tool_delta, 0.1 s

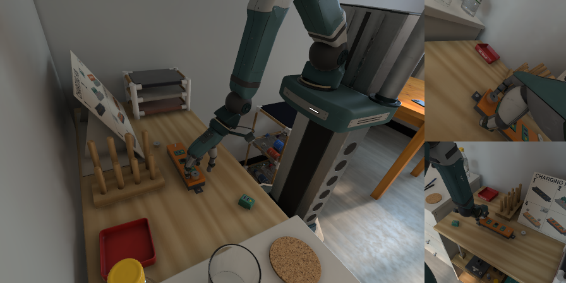R -2 473 497, -6 100 -4, -84 -7 -53, 40, tips 15 9 124, 15 84 125, 7 44 74. Camera 1298, 5 58 81, 100 -8 0

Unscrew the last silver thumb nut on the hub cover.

R503505499500500499500t500500500i500500500m500500501
